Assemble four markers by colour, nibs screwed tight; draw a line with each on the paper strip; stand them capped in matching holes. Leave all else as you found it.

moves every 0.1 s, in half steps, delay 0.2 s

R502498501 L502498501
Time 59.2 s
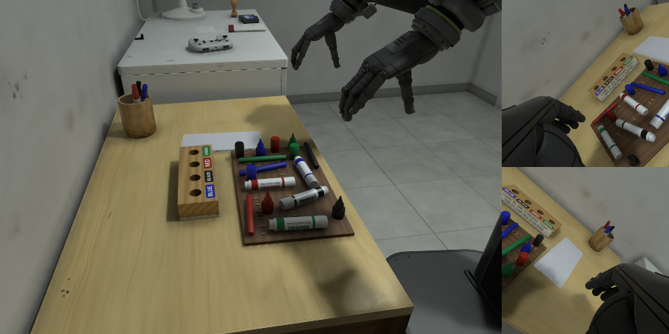C532 R538570474500600500400500495081t513490603i518589604m503590605r489590602l476588586e631539500 L547559383500600500600500504081t513510603i518411604m503410605r489410602l476412586e608499319

hold
Li501500500r500509501l500502501
R502500501 Lm501500500r500536496l502520506
Li502500500m502500500r502553473l505545497
Lr502543457l506551473
Lr502519463l503531461
Ll501509472
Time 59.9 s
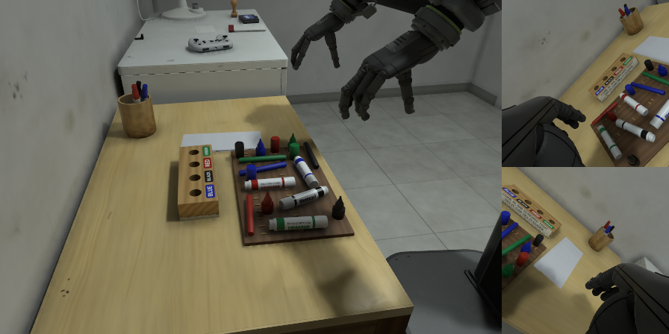C532 R538570474500600500400500495081t513490603i518589604m503590605r489590602l476588586e631539500 L547559383500600500600500505081t513510603i519411604m504410605r489448596l479436591e608499319

Ll500500487
Lr500499496l501500495
Rm500499500
Ri498500500m500484499r500491501l500498501 Lr500500498
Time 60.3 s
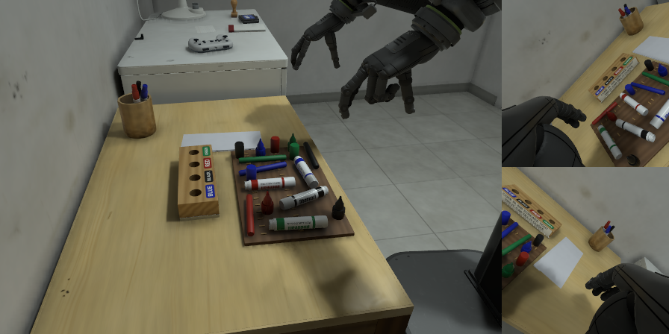C532 R538570474500600500400500495081t513490603i518589604m503590605r489590602l476588586e631539500 L547559383500600500600500505081t513511603i520411604m505410605r491467559l482468553e608499319

Ri496500500m500463488r500464495l502480506 Lr500500499
Ri496500500m501453468r502447473l505455497
Ri497500500m502466463r502458456l506449473
Rr502481463l503469461
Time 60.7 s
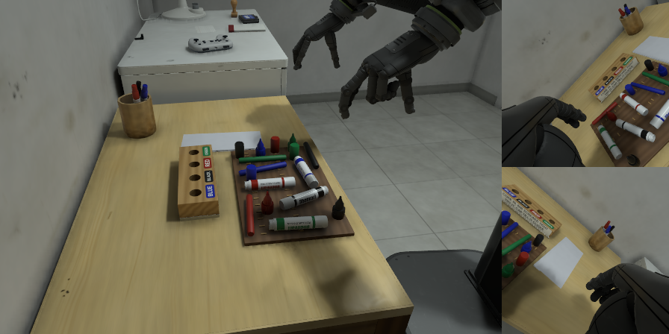C532 R538570474500600500400500495077t513490603i516589604m503570603r489575603l477582589e631539500 L547559383500600500600500505081t513511603i520411604m505410605r492466556l482468550e608499319

Rl502491469
Rm500499495l500500489
Rm500500496r500501496l501500496
R500496496499498502500r500500498
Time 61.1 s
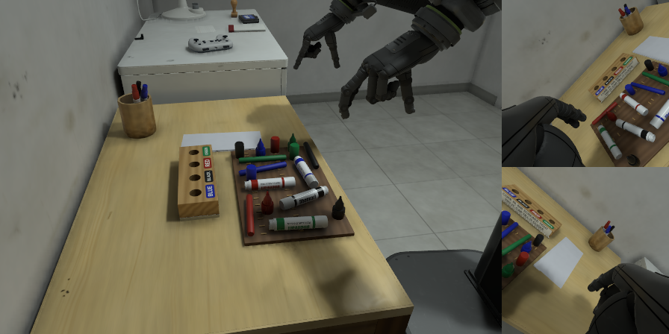C532 R538570474500600500400500495061t513490603i513589604m505537567r491533560l482532558e631539500 L547559383500600500600500505081t513511603i520411604m505410605r491466556l482468550e608499319

R491486478498488504500
R479470444496472507500r500500499e464494509
R469450403494452512500e438486516
R466430366492432516500e414476523
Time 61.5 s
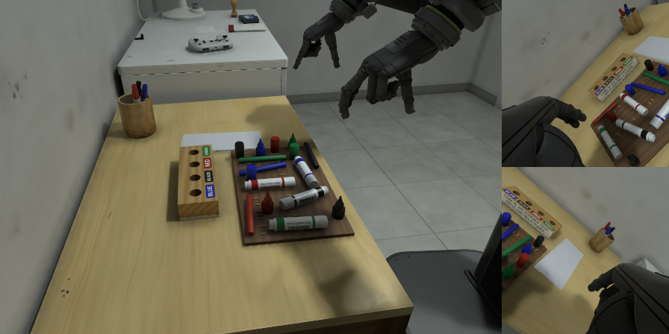C532 R537570472499600500400499494061t513489603i513589604m505537563r492533556l482532551e630539500 L547559383500600500600500505081t513511603i520411604m505410605r491466556l482468550e608499319

R474416341490412520500e393462528
R493410330494398520500e378446536
R518416338499388520500e368428543
R541430364505386516500e365410548
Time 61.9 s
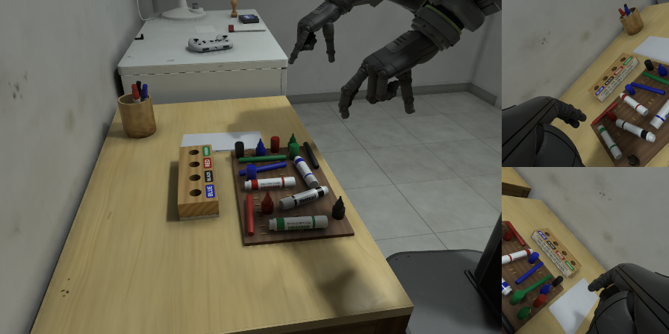C532 R531560452492600495409491460061t513489603i513589604m505537563r492533556l482532551e618536503 L547559383500600500600500505081t513511603i520411604m505410605r491466556l482468550e608499319

R555448402508388511500e372392553
R560466448513398505500e381376556
R553482493515412497500e399364556
R541492534515430492500e419358557
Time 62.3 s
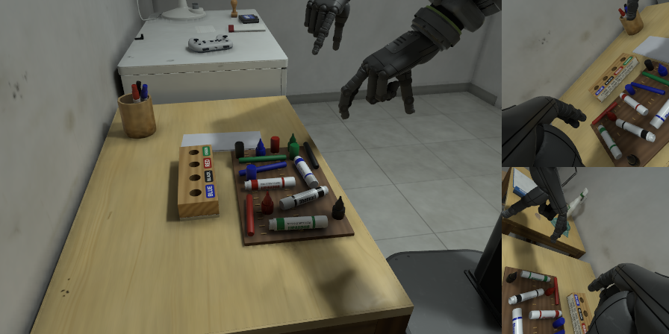C532 R536547427487599491453486413061t513489603i513589604m505537563r492533556l482532551e596522510 L547559383500600500600500505081t513511603i520411604m505410605r491466556l482468550e608499319

R524494564515448488500e439360554
R509492583514464487500e458370551
R497488589509478487500e475382545
R490484585505490489500e487400538
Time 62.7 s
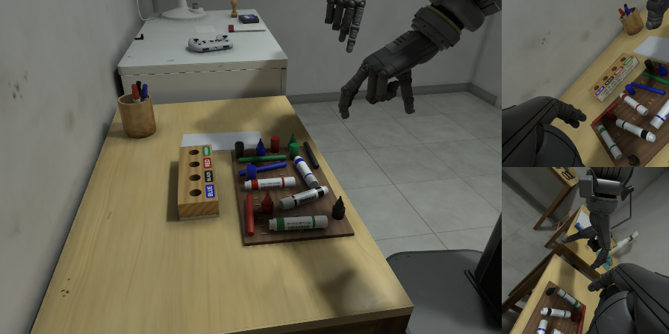C532 R543545429492600495496495400061t513489603i513589604m505537563r492533556l482532551e581499519 L547559383500600500600500505081t513511603i520411604m505410605r491466556l482468550e608499319

R487484574505498491500e495420531
R487484556e500442522
R492488537502502496500e499466511
Re498480504
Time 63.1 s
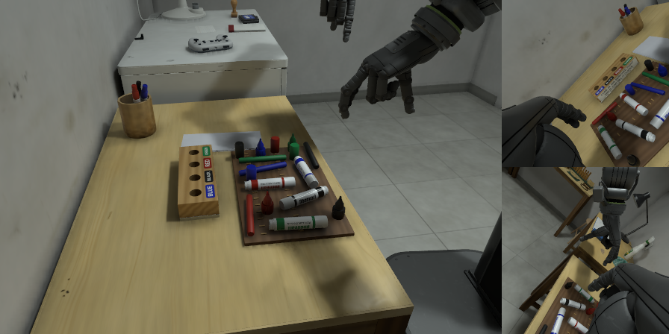C532 R542543443498600499505500400061t513489603i513589604m505537563r492533556l482532551e578482527 L547559383500600500600500505081t513511603i520411604m505410605r491466556l482468550e608499319

R501498507
hold
hold
hold
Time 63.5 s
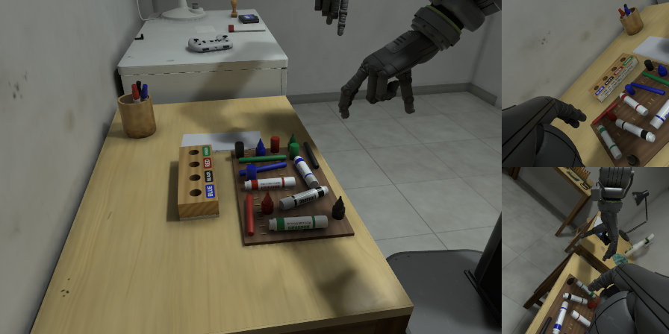C532 R541542447500600500504500400061t513489603i513589604m505537563r492533556l482532551e578477529 L547559383500600500600500505081t513511603i520411604m505410605r491466556l482468550e608499319

hold
hold
R504498500
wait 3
Rt500503501i500497501 L505490489500510500500t500497501i500506501m500503500
Rt500509501i500492501 L508478475500524500500t500491501i500512501m500509500
Rt500511501i500489501 L517458450500550500500t500488501i500514501m500512500
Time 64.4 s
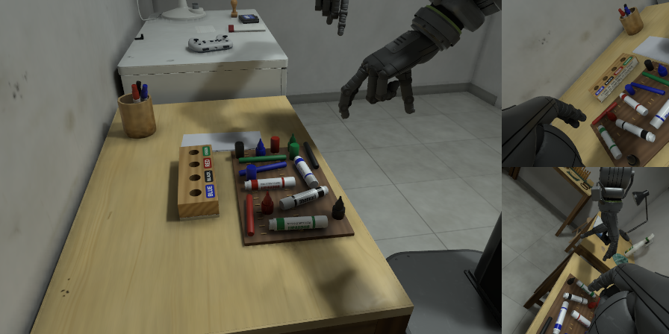C532 R541542448500600500504500400061t513489603i513589604m505537563r492533556l482532551e578477529 L547559383500600500600500505081t513511603i520411604m505410605r491466556l482468550e608499319

Rt500512500i500487500 L523440429500572500500t500488500i500511500m500512500
Rt500511500i500488500 L528428415501588498500t500489500i500511500m500512500
Rt500512500i500487500 L529422409501594498500t500488500i500511500m500512500
Rt500513500i500487500 L524422409502594501500t500486500i500511500m500512500
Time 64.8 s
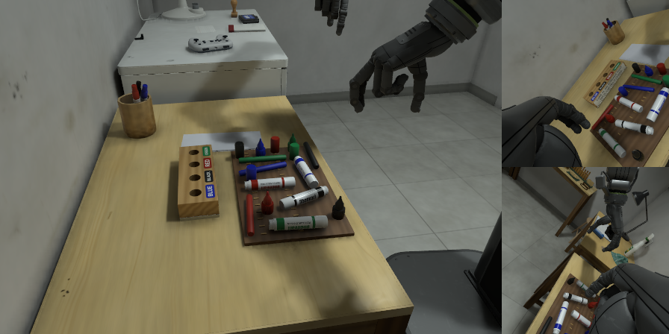C532 R541542448500600500504500400046t513499605i513578605m505537563r492533556l482532551e578477529 L549555378501600500599499487065t513500605i520425606m505421605r491466556l482468550e615490311

Rt500511500i500488500 L521422412504590502500i500505500m500505500
Rt500509500i500495500 L516430429505576503500t500497500i500503500m500505500
Rt500507500i500496500 L512446450505556503500t500501500i500502500m500501500
Rt500507498i501489498m500500499r500501499l500501499 L510466471504534502500t500493499i500506499m500505499r500500499l500500499
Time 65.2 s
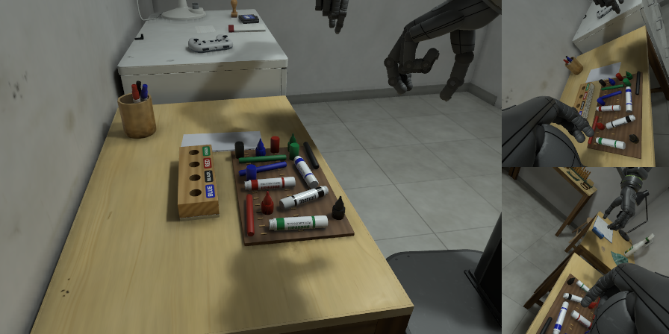C532 R541542447500600500504500400020t513516605i513560605m505537562r492533556l482532551e578477529 L554542360501600498574498433034t513484605i520439606m505436605r491466556l482468550e627474303

Rt500501500i500498500m501500500r500501500 L506484488t500498500i500501500m500502500r500500499l500499500
Rt500507499i500494499m500500499 Lt500493499i500503499m500504499l500500499
Rt500499501i499504501m500500501 L503496499498502499500t500502500i500497500m500500501r500500501l500500501
Lm500499500
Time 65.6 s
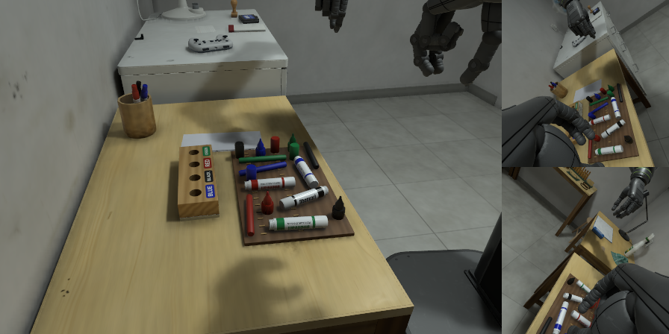C532 R541542447500600500504500400008t513523604i514552605m505536562r492534555l482533550e578477529 L555535353500600500555500416026t513480604i520443605m505440605r492466555l482467550e631471302

hold
hold
hold
Lr500500499l500500499
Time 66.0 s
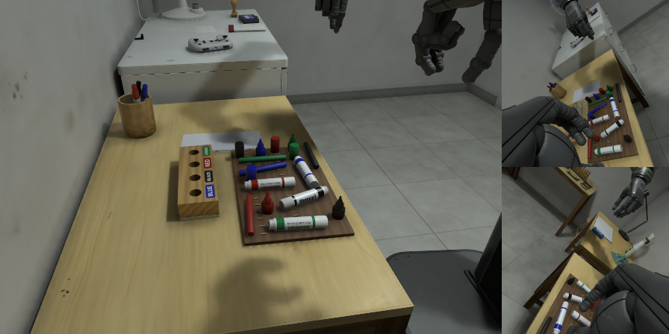C532 R541542447500600500504500400010t513523605i513555605m505536563r492534555l482533550e578477529 L555534353500600500554500416028t513481604i520440605m505440605r492466556l482467550e631471302

L503498504
hold
hold
L504498502
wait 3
B503499501
B511496504
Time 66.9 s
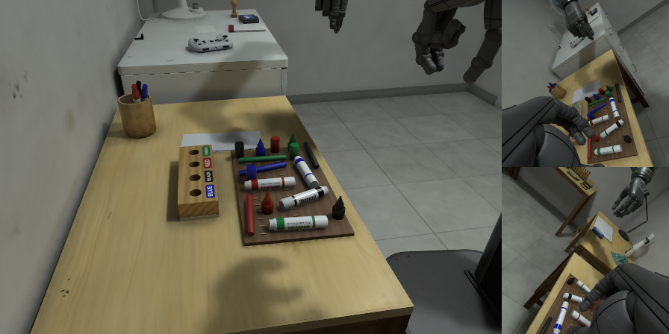C532 R541542447500600500504500400011t513523605i513556605m505537563r492534555l482533550e578477529 L556534353500600500554500416030t513482604i520440605m505439605r492466555l482467550e631471302

B522492508
B533488512
B541485515
B547483517
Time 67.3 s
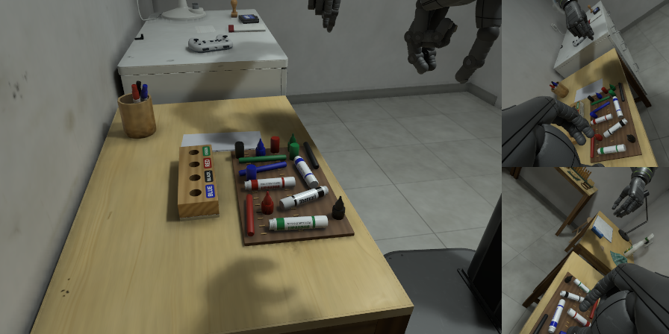C532 R537541447499600501506501400011t513523605i513556605m505537563r492534555l482533550e572477529 L553534353500600500555500416030t513482604i520440605m505439605r492466555l482467550e627471303

B551483518
B551483519
B549483518
B544484516
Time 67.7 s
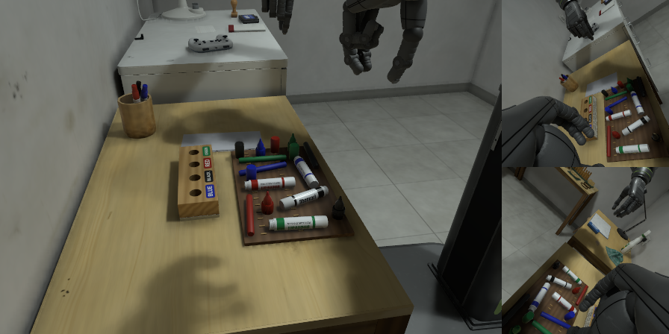C532 R512542447500600500511500401011t513523605i513556605m505537563r492534555l482533550e548477530 L533534354500600499559499420030t513482604i520440605m505439605r492466555l482467550e614471308

B537487514
B528490510
R507496499500500500500 B517494506
B507498503
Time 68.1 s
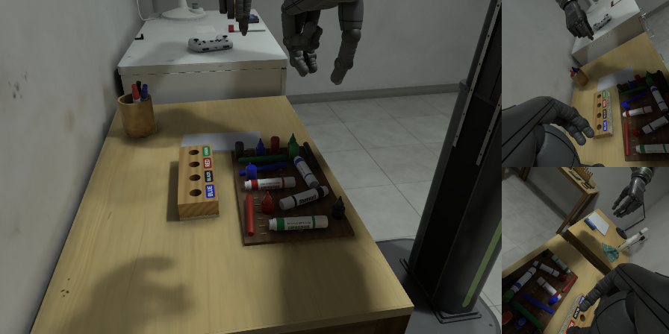C532 R493542446500600500516500401011t513523605i513556605m505537563r492534555l482533550e523476531 L518534354500600500563499423030t513482604i520440605m505439605r492466555l482467550e601471311

hold
hold
hold
R496502503
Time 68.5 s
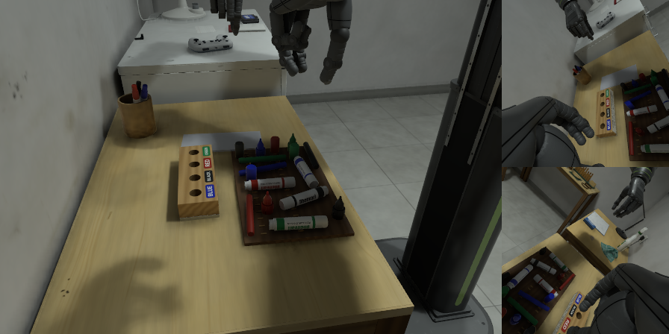C532 R491542445500600500517500401011t513523605i513556605m505537563r492534555l482533550e518476531 L517534353500600500564500423030t513482604i520440605m505439605r492466555l482467550e598470312

hold
hold
hold
hold
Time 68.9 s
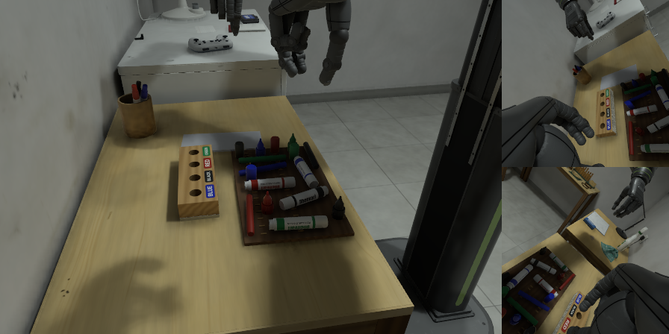C532 R490542445500600500517500401011t513523605i513556605m505537563r492534555l482533550e518477530 L516534353500600500564499423030t513482604i520440605m505439605r492466555l482467550e598471312

hold
hold
hold
hold
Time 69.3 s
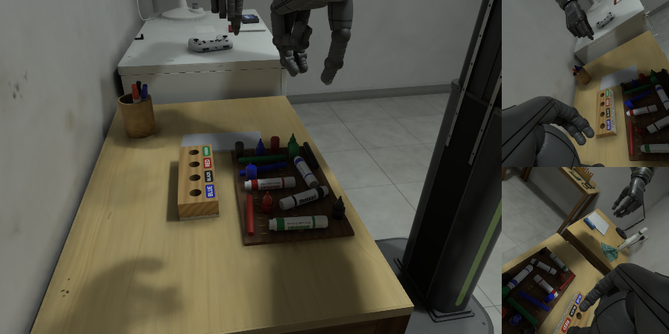C532 R491542445500600500517500401011t513523605i513556605m505537563r492534555l482533550e518477530 L517534353500600500564500423030t513482604i520440605m505439605r492466555l482467550e598471312

R504506502e499508497 L504506502e497508501
R504518502e498522499 L504518502e497522501
R504534502e498538499 L504534502e497538501
R501550503e498552499 L502550501e497554501
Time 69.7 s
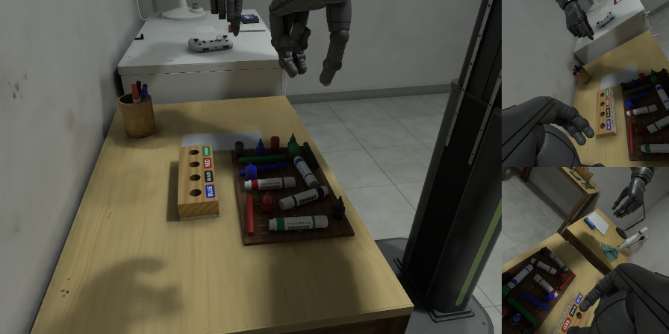C532 R491543445500600500517500401011t513523605i513556605m505537563r492534555l482533550e518477530 L517535353500600500564500423030t513482604i520440605m505439605r492466555l482467550e598471312

R501562503e499562497 L501562503e496560500
R501570503e500566496 L501570503e495564502
R502562501e500560496 L501560503e496556500
R502550501e499552497 L502550501e497552501
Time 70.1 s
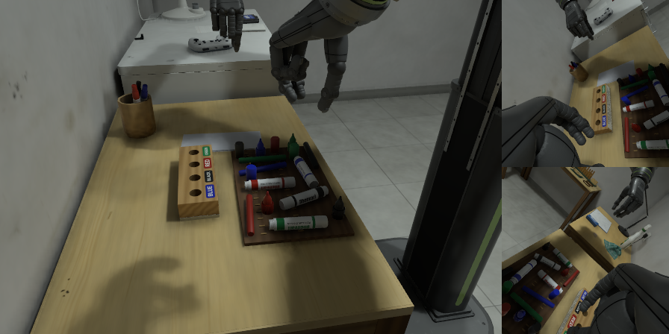C532 R491550445500600500517500401011t513523605i513556605m505537563r492534555l482533550e518484530 L517542353500600500564500423030t513482604i520440605m505439605r492466555l482467550e598479312

R502546501e499550497 L502546501e497550501
R504546502e499548497 L504546502e497548501
R504542502e498544499 L504542502e497544501
R502546501e498548499 L502546501e497548501
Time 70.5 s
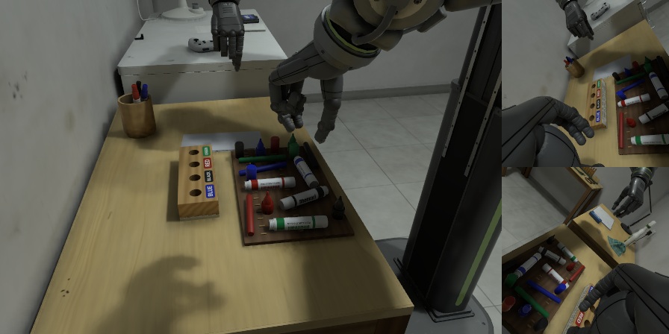C532 R491561445500600500517500401011t513523605i513556605m505537563r492534555l482533550e518494530 L517553353500600500564500423030t513482604i520440605m505439605r492466555l482467550e597488312

R502550501e498552499 L502548501e497552501
R501554503e499556497 L501554503e497556501
R502548501e498550499 L501548503e497552501
R502548501e500552500 L501548503e497552501
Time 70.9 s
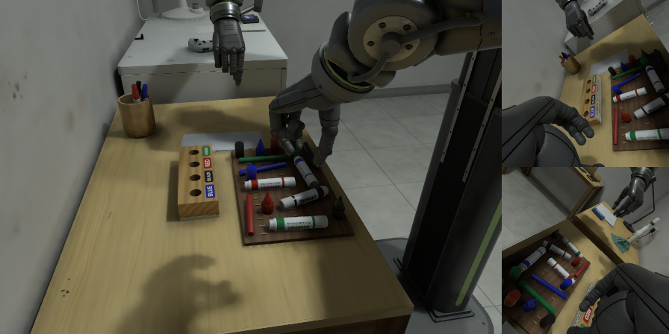C532 R491569445500600500517500401011t513523605i513556605m505537563r492534555l482533550e518502530 L517562353500600500564500423030t513482604i520440605m505439605r492466555l482467550e597496312

R502544501e500548500 L502542501e500550500
R502534501e499542502 L502534501e500546500
R501520503e499528502 L502520501e500530500
hold
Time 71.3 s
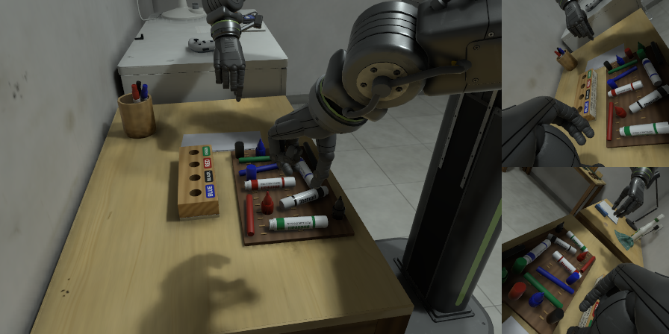C532 R491578445500600500517500401011t513523605i513556605m505537563r492534555l482533550e518511530 L517570353500600500564500423030t513482604i520440605m505439605r492466555l482467550e597505312

hold
R504500502
hold
hold
hold
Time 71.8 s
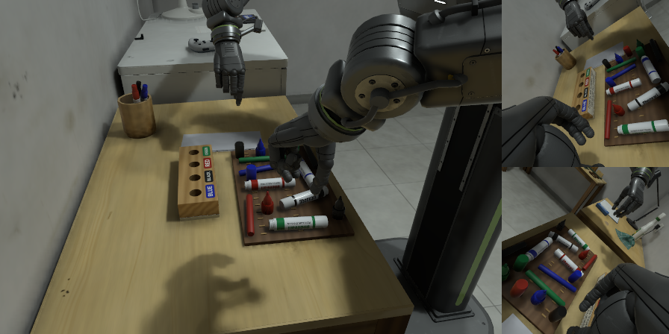C532 R491579445500600500517500401011t513523605i513556605m505537563r492534555l482533550e518514530 L517572353500600500564500423030t513482604i520440605m505439605r492466555l482467550e598508312

R502484501 L504504518504494505500
R502470501 L509510536509488509500t500492499i500504500m500503500
R502464501 L513518554514476516500t500498500i500502500m500502500
R504468502 L515522566518466523500t500493499i500503499m500503499
R504472502 L516522574519462528500t500502500i500499500m500501500
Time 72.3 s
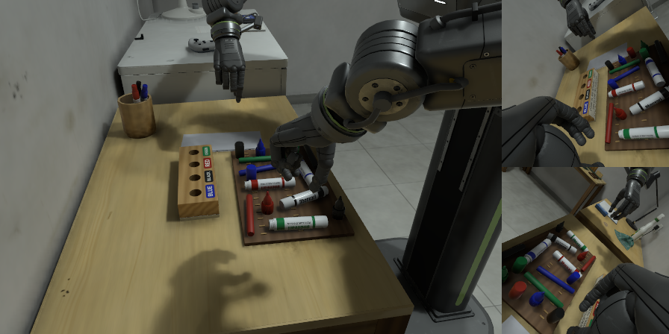C532 R491576445500600500517500401011t513523605i513556605m505537563r492534555l482533550e518513531 L517573357497600502567504426024t513478604i520442605m505441605r492466555l482467550e598508312

R502480501 L516520578519462525500t500502501i500499501
L516520578514466521500i500499501
L514518574511468517500
L512518569510468516500e490558511
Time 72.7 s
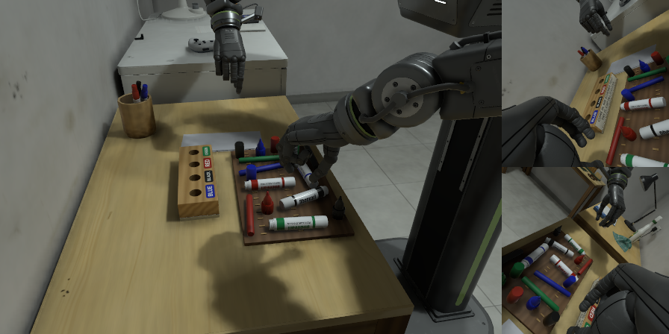C532 R491572445500600500517500401011t513523605i513556605m505537563r492534555l482533550e518511531 L519577369482598509580520443024t513479604i520441606m505442605r492466555l482467550e602509312

L508518572508466515500e487578516
L512528596503454511500e466624536
L514536622500440504500e442672569
L512530612498444499500e438664581
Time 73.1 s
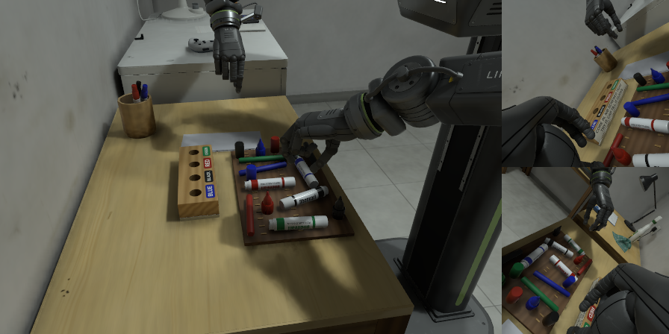C532 R491572445500600500517500401011t513523605i513556605m505537563r492534555l482533550e518511531 L521581381473596510587529460025t513479605i520442606m505442605r492466555l482467550e600518313

L510520581498458495500
L508514551497474492500
L508512538498480490500
L506512532498482490500
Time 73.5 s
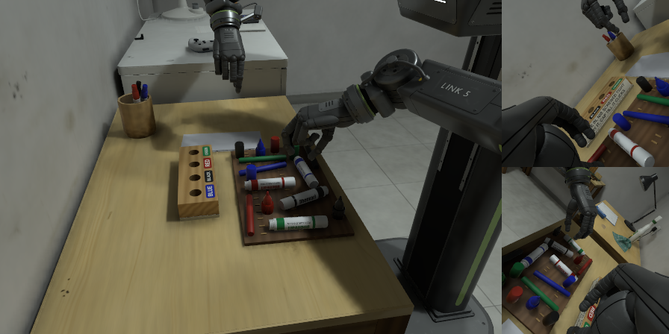C532 R491572445500600500517500401011t513523605i513556605m505537563r492534555l482533550e518511531 L522585397471596502595529485025t513479605i520442606m505442605r492466555l482467550e591543324

R502498501 L502508544500486491500e490566560
L499502555501490494500e556616614
L502508539500486491500e625642668
L507514522499480488500e649628700
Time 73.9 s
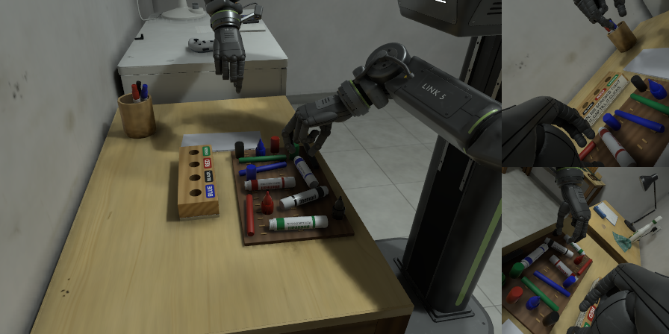C532 R491572445500600500517500401011t513523605i513556605m505537563r492534555l482533550e518511531 L523588404477597499597523496025t513479605i520442606m505442605r492466555l482467550e587553333

L511524519497474483500e639596737
L510534541498468477500e612558791
L510542559499464468500e577516802
L510540559499470470500e539490727
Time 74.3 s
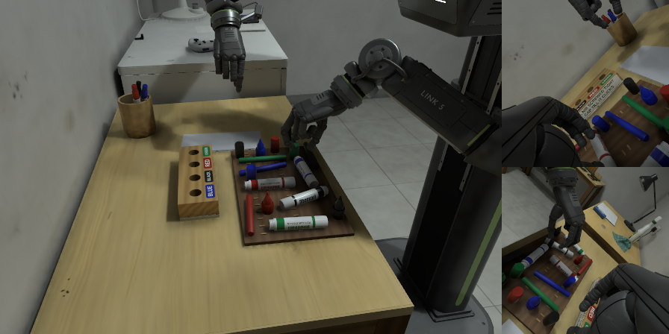C532 R491572445500600500517500401011t513523605i513556605m505537563r492534555l482533550e518511532 L523590410485599498599515507025t513479605i520442606m505442605r492466555l482467550e607574363

L508532547498480481500e513482628
L505518525
L503508508501496498500
hold
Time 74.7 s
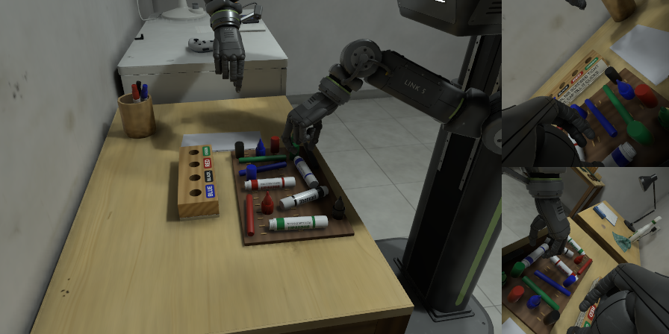C532 R491572446500600500517500401011t513523605i513556605m505537563r492534555l482533550e518511531 L525596420500600496597500523025t513479605i520442606m505442605r492466555l482467550e616576403

hold
hold
hold
hold
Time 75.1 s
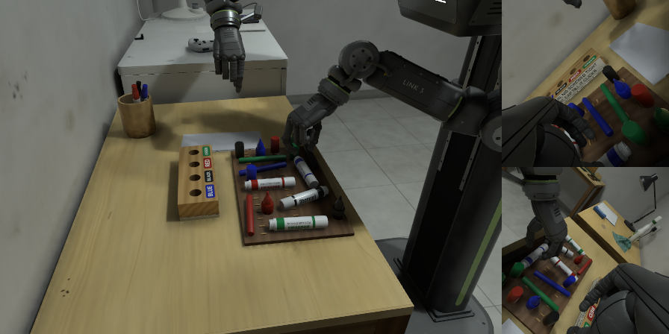C532 R491572445500600500517500401011t513523605i513556605m505537563r492534555l482533550e518511531 L525597420501600497597500524025t513479605i520442606m505442605r492466555l482467550e616575405

L502500496
hold
hold
L501498498
hold
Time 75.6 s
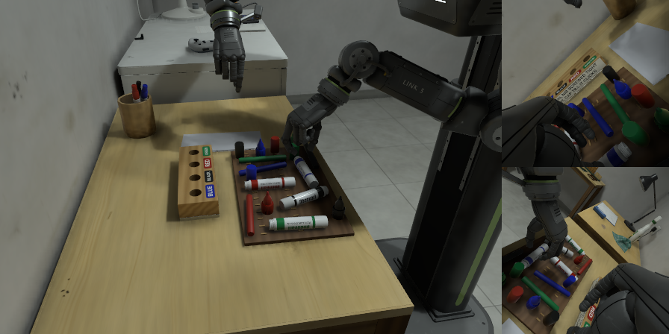C532 R491572446500600500517500401011t513523605i513556605m505537563r492534555l482533550e518511531 L525597420501600497597500524025t513479605i520442606m505442605r492466555l482467550e616575405

hold
L501510498
L504524497500502500500e498506477
L504540497e497510458
L504548497e493510447
L501544498e494506459
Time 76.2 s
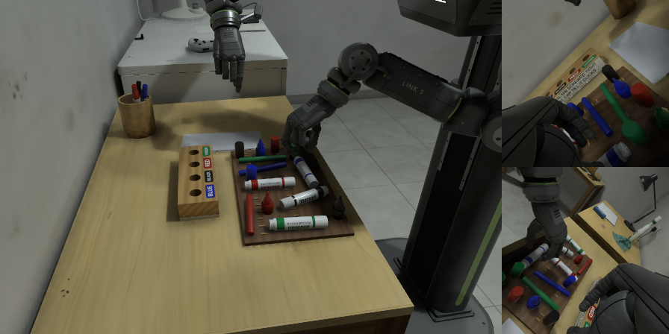C532 R491572446500600500517500401011t513523605i513556605m505537563r492534555l482533550e518511531 L525598420501600497597500524025t513479605i520442606m505442605r492466555l482467550e616575404

L501532498
L501518498
hold
L503502499
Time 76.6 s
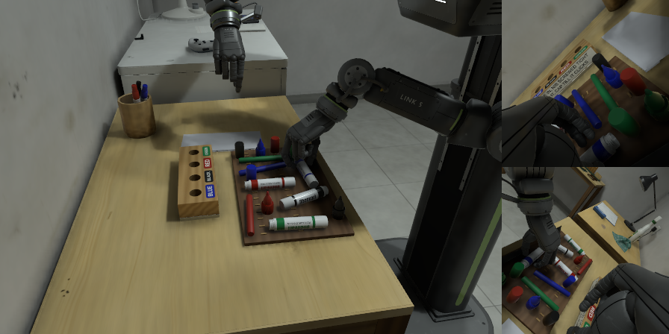C532 R491572445500600500517500401011t513523605i513556605m505537563r492534555l482533550e518511531 L525606420501600496597500523025t513479605i520442606m505442605r492466555l482467550e616577397

hold
hold
Lt500494500i500506500m500504501
hold
Lt500494500i500507500m500505500
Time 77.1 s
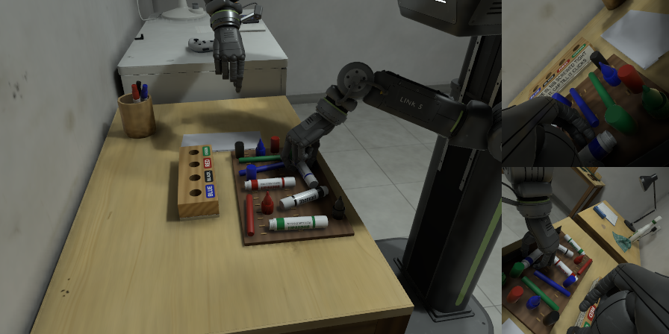C532 R491572446500600500517500401011t513523605i513556605m505537563r492534555l482533550e518511531 L525607420501600497597500523024t513479605i520442606m505442605r492466555l482467550e616577397

Lt500499499i500502499m500506499
Lt500494499i500504499m500503499
Lt501489497i499505498m500503498r500500498l501500499
R508504493499498502500 L503494499t501487496m500503498l501500498
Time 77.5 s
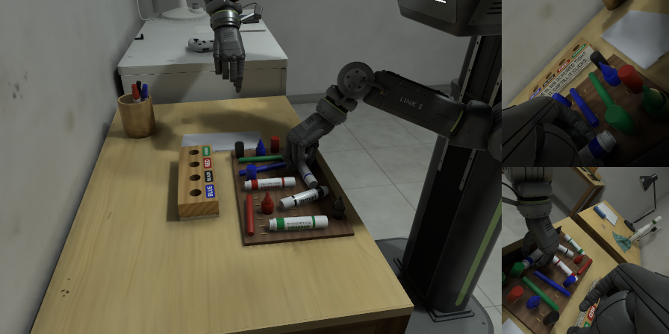C532 R491572446500600500517500401011t513523605i513556605m505537563r492534555l482533550e518511531 L525607420501600497597500523018t513477605i520447606m505447606r492466555l482467550e616577397

R520512483499498506500 L501484498501500503500i499506498m500504498r500500497
R539530464497494514500 L496468494507498508500t501489497m500505498l501500498
R559550442494490524500 L485452486519494521500r500500498l501500498
R576568426493486532500 L465440468534492535500e512502463
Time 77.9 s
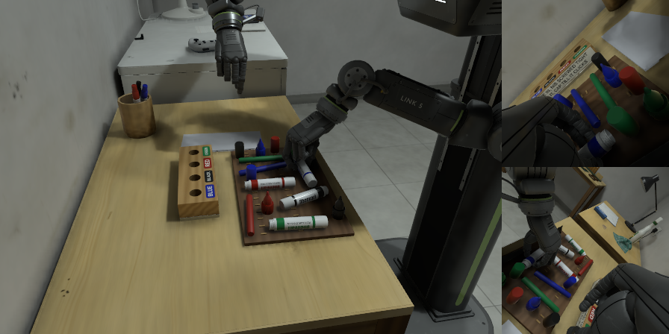C532 R492573445499600500517500402011t513523605i513556605m505537563r492534555l482533550e518511531 L525606420501600497597500523016t513475604i520446606m506446605r492466553l482467548e616577397

R588578417491484536500 L438436450550490548500r500500498l500500498e504504430
R588582415489484535500 L413438433563492552500e486504410
R582580423491486531500 L393442420571494550500e464502399
R564570441492490525500 L380448414575498543500r500499498l500499498e440498389
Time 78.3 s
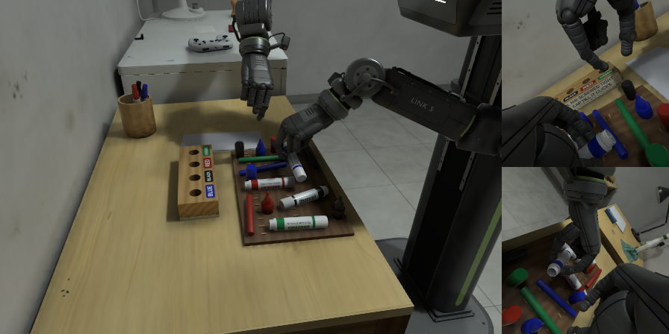C532 R504585432481598496525501403011t513523605i513556605m505537563r492534555l482533550e516516526 L517596415480596517595515529016t513475605i520447605m506446605r492467551l483467546e617577392

R542552461494494517500 L373452410578504536500e421488374
R524534479 L378460413578508528500
L393468423575510520500
L409476436569512515500t502489497r500499499l500499499
